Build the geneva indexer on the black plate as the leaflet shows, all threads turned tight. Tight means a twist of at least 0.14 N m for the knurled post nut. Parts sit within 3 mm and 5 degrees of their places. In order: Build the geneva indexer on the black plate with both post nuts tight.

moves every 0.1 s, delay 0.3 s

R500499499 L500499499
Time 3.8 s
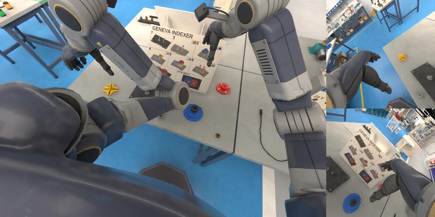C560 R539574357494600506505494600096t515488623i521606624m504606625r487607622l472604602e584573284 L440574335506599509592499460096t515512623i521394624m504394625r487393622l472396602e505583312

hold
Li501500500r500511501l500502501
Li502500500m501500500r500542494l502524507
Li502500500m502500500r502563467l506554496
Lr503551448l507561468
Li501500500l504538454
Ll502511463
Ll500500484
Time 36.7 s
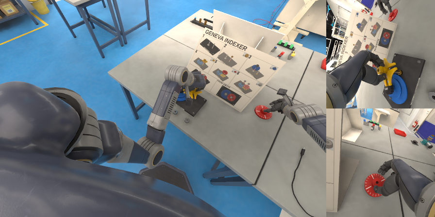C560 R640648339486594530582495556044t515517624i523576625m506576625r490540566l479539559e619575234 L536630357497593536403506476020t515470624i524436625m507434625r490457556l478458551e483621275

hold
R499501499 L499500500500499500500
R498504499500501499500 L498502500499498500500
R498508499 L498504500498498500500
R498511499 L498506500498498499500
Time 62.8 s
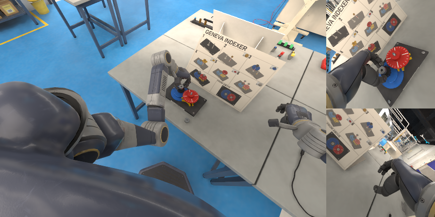C560 R626627315523594527539466586044t515518624i524576625m506576625r490540566l478539560e623556208 L522639369500600499419499442032t515476624i524430625m507430625r490459563l478460557e488616285

L500500499500449501500r500501501
L501500499500449501500l501500501
L500500500500449501500
L500499499500449501500
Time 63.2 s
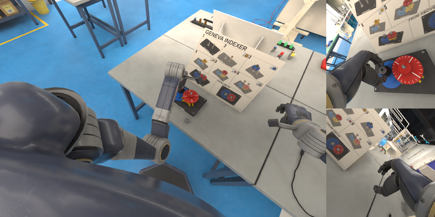C560 R626627315523594527539466586044t515518624i524576625m506576625r490540566l478539560e623556209 L522639369500600499483499401032t515477624i524430625m507429625r490459566l478461559e492616276

L499499499500449501500
L499499500500449501500
L499499500499450501500
L499498500499453500500
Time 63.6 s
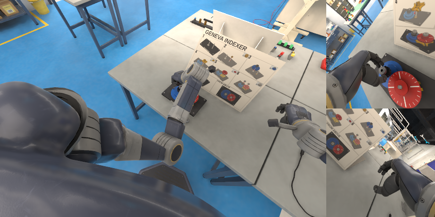C560 R626627315523594527539466586044t515518624i524576625m506576625r490540566l478539560e623556209 L522640369501600500557499418032t515477624i524430625m507429625r490460566l479461560e504607280

L499498500500460500500
L498498499500477501500
L498498499500492500500
hold
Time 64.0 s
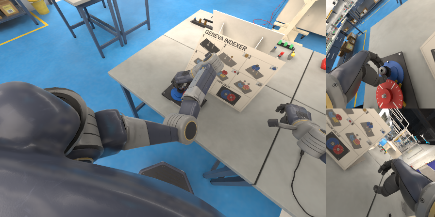C560 R626627315523594527539466586044t515518624i524576625m506576625r490540566l478539560e623556208 L522640369500600500597500477032t515477624i524430625m507429625r490460566l479461560e511591296

hold
L499500499500501500500t500496500i500503500m500504500
Lt500495500i500504500
L499500499500501500500m500504500
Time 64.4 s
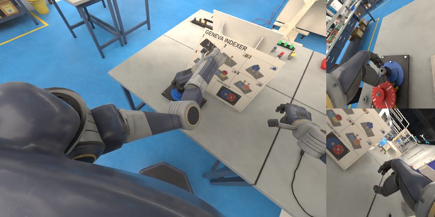C560 R626627315523594527539466586044t515518624i524576625m506576625r490540566l478539560e623556208 L522639369500600500600500491032t515477624i524430625m507429625r490460566l479461560e512589298

L498500499500502500500t500496500i500504500m500504500
L498500499500505500500t501492498i499502499m500503499r500500499l500500499
L499499499500510499500t502480494i498508498m499507497r500500497l500500497e502506490
L499499500500523499500t503471489i498512496m499511495
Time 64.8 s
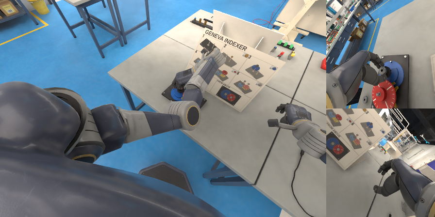C560 R626627315522594527539466586044t515518624i524576625m506576625r490540566l478539560e623556208 L522639369500600500599500489024t515473624i524434625m507433625r490460566l479461560e512589297

L498500500500537500500t502475490r500500497
L498499499501546500500t502475491i499513496m500511496r500500497l501499498
L497499500500549500500t501477491l501499498
L498500500500550500500t501479493i498512497m500510497r500500497l501499498e476530475
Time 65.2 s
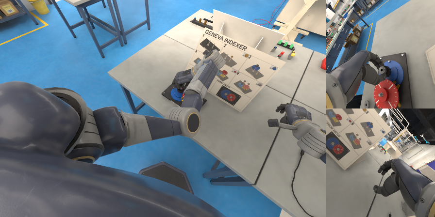C560 R626627315522594527539466586044t515518624i524576625m506576625r490540566l478539560e623556208 L522639369500600499593499463019t516470624i523435625m506436624r490460563l479460557e510597287

L498500500500551500500t500480493i498510497m500508497r500500497l500500498
L499500500500551500500t500482495i498508498m500507498l500500498
L499500500500551500500t500485496i499507498m500506498r500499498l500500498
L499500500500551499500t500487496i499506498m500505498r500499498l500499498
